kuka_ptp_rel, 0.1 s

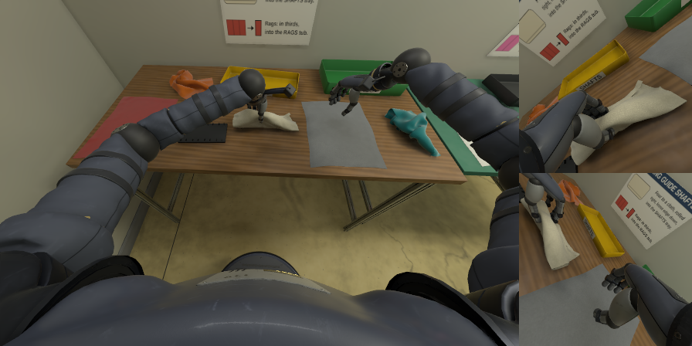R joints 76 50 -71 82 81 -55 -2, 662 -252 951, 7 5 -100, 85 53 8, 45, tips 15 17 124, 21 77 125, 4 77 125, -12 77 122, -28 79 110. L joints 69 17 -70 83 36 -79 60, 652 23 904, 3 -3 -100, -100 2 -3, 15, tips 15 -31 124, 21 -62 125, 4 -61 125, -13 -72 122, -28 -58 110. Torso joints 654. Base. Head 3 58. Camera 119 3 1351, 53 3 -85, 5 -100 0

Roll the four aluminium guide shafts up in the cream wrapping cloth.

R: GRIP(45.1)
L: PTP_REL {A1 -0.18, A2 -0.02, A3 -0.06, A4 -0.10, A5 -0.16, A6 0.19, A7 0.03}
L: GRIP(13.3)
